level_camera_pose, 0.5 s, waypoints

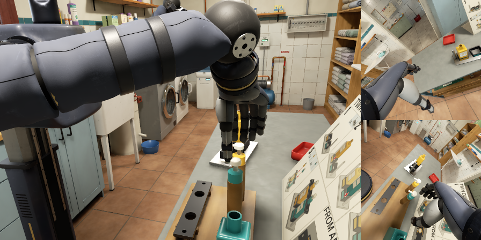R 87 197 429, 1 100 0, 39 0 92, 68, tips 15 5 124, 21 88 125, 4 88 125, -13 89 121, -28 91 109. L 70 79 1138, 0 100 0, -99 0 17, 96, tips 15 12 123, 21 -106 124, 4 -106 125, -13 -107 122, -28 -104 102. Base. Camera 425, -2 32 95, 100 5 0
R522549357501600500539500592068t500500500i500500500m500500500r500500500l500500500 L517520534500600500401500517096t500500500i500500500m500500500r500500500l500500500 B500500500

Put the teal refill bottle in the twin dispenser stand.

R517558336500600500534500594067 L518520534
